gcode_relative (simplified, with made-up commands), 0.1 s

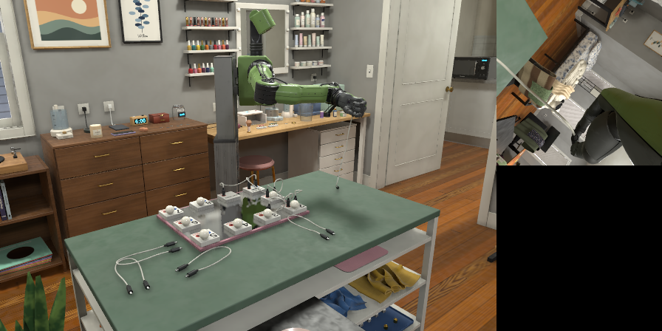R 408 -618 1167, -25 -97 -7, 95 -24 -18, 0, tips 12 35 124, 18 55 126, 6 45 63, -10 43 56. Base. Camera 74 -2049 1415, -4 96 -29, 100 3 -2

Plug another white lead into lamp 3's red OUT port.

G91 G1 X-1.2 Y13.6 Z17.1 A-0.4 B-0.7 C0.8 S0.0
